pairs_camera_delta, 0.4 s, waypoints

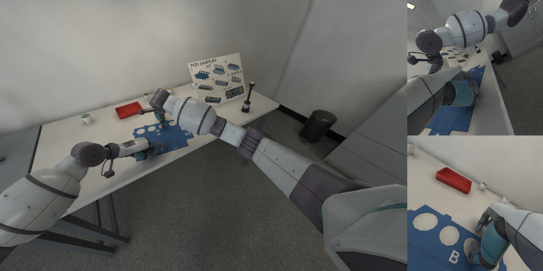R -252 -76 833, -1 68 73, -37 -68 63, 13, tips 24 34 134, 26 82 135, 9 54 93. L -257 102 674, 21 50 84, -65 71 -26, 0, tips 44 -96 117, 41 -138 149, 7 -50 80. Base. Head -23 45. Camera 538, 0 -70 -71

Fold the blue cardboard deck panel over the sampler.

R: position x=+0 y=+3 z=+3 rotation rx=+0.2 ry=+0.0 rz=+0.2 grip=-1 thumb thumb_x=+0 thumb_y=+1 thumb_z=+0 index index_x=+0 index_y=+0 index_z=+0 middle middle_x=+0 middle_y=+0 middle_z=+0 | L: position x=+0 y=+11 z=+11 rotation rx=-0.4 ry=-0.2 rz=+0.2 thumb thumb_x=+0 thumb_y=-1 thumb_z=+0 index index_x=+0 index_y=+2 index_z=+1 middle middle_x=+0 middle_y=+0 middle_z=+0 | base forward=+0 left=+0 turn_left=+0.0
